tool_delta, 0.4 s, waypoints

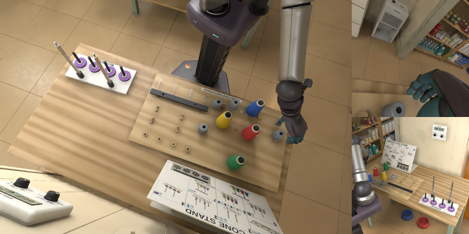R 462 772 225, 0 100 0, 66 0 -75, 51, tips 15 14 124, 21 80 125, 4 80 125, -12 80 122, -27 83 110. Base. Camera 871, 2 94 34, 100 -2 0

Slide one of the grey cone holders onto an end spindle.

R501505542500499500501t500500500i500501500m500500500r500500500l500500500 B500500500
